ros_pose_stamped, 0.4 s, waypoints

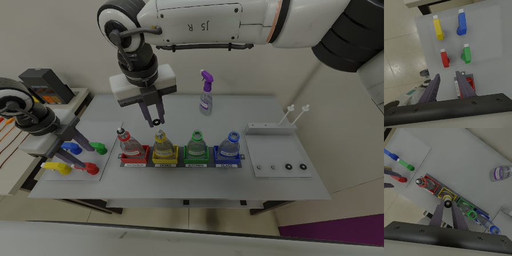R 421 131 999, 12 6 -99, 47 -88 0, 23. L 343 385 883, 0 0 -100, 100 -1 0, 50. Base. Head 3 52. Camera 145 5 1324, 61 4 -79, 6 -100 0
right_pose: {position: {x: 0.4209, y: 0.1314, z: 0.9989}, orientation: {x: -0.968, y: -0.243, z: -0.066, w: 0.015}}
right_gripper: {position: 0.0233}
left_pose: {position: {x: 0.3434, y: 0.3852, z: 0.8830}, orientation: {x: -0.710, y: -0.705, z: 0.000, w: 0.002}}
left_gripper: {position: 0.0501}
base: {forward: 0.0000, left: 0.0000, turn_left: 0.000}
head: {pan: 0.059, tilt: 0.907}

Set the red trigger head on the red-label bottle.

right_pose: {position: {x: 0.4209, y: 0.1321, z: 0.9987}, orientation: {x: -0.968, y: -0.243, z: -0.067, w: 0.016}}
right_gripper: {position: 0.0197}
left_pose: {position: {x: 0.3366, y: 0.4228, z: 0.8482}, orientation: {x: -0.689, y: -0.725, z: -0.002, w: -0.001}}
base: {forward: -0.0002, left: 0.0000, turn_left: 0.000}
head: {pan: 0.057, tilt: 0.907}
